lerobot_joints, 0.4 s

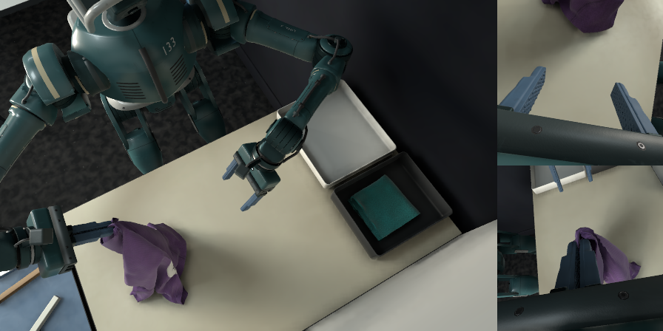R joints 82 55 -46 87 -55 96 -42, 462 -223 1125, 0 77 -63, 100 -5 -5, 3. L joints 86 40 -75 100 107 -72 -30, 465 53 979, 0 -58 -82, -100 -2 1, 82. Torso joints 317. Base. Camera 747 -44 1807, -36 17 -92, 47 88 -2
{"right_j1.pos": 81.7, "right_j2.pos": 55.3, "right_j3.pos": -45.6, "right_j4.pos": 87.0, "right_j5.pos": -54.5, "right_j6.pos": 95.7, "right_j7.pos": -41.6, "right_grip.pos": 2, "left_j1.pos": 86.3, "left_j2.pos": 40.2, "left_j3.pos": -75.0, "left_j4.pos": 100.1, "left_j5.pos": 107.2, "left_j6.pos": -72.3, "left_j7.pos": -29.7, "left_grip.pos": 74, "t1.pos": 317.4, "forward.pos": 0.0, "left.pos": 0.0, "turn_left.pos": 0.0}

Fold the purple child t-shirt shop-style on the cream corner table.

{"right_j1.pos": 91.3, "right_j2.pos": 49.1, "right_j3.pos": -44.5, "right_j4.pos": 79.4, "right_j5.pos": -53.5, "right_j6.pos": 100.8, "right_j7.pos": -36.4, "right_grip.pos": 0, "left_j1.pos": 86.3, "left_j2.pos": 40.3, "left_j3.pos": -75.0, "left_j4.pos": 100.1, "left_j5.pos": 107.2, "left_j6.pos": -72.3, "left_j7.pos": -29.7, "left_grip.pos": 74, "t1.pos": 317.4, "forward.pos": -0.1, "left.pos": 0.0, "turn_left.pos": 0.0}
